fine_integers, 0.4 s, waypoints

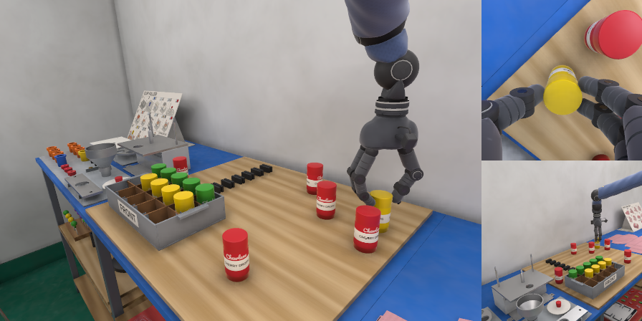R 932 -296 97, 0 0 -100, -82 57 0, 38, tips 0 -32 177, 15 29 179, -15 29 179. Base. Camera 373 -635 388, 49 81 -32, 85 -53 -5
93236,-29608,9696,14607,-27772,-23,3820,0,-3163,17719,1517,2896,17870,-1517,2919,17858,0,0,0

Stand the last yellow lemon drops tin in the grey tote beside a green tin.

93086,-29428,12459,14615,-27790,-26,2142,0,-1635,17245,1517,1735,17539,-1517,1776,17499,-1,-3,-3
